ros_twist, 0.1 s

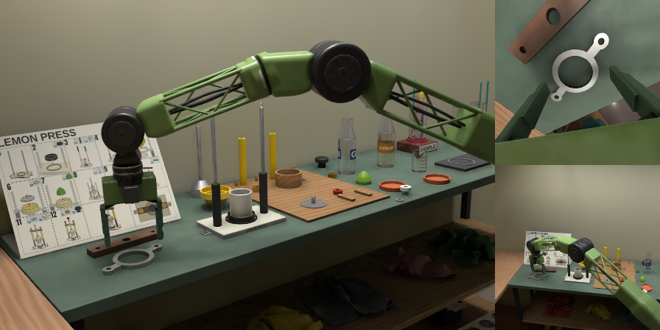R 1112 185 56, 0 -2 -100, -94 -35 1, 103. Base. Camera 760 1393 536, 8 -96 -25, -100 -7 -3

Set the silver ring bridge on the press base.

twist: {linear: {x: 0.003, y: 0.007, z: -0.004}, angular: {x: 0.00, y: 0.00, z: 0.00}}
gripper: {position: 0.103}
cmd_vel: {linear: {x: 0.000, y: 0.000}, angular: {z: 0.00}}
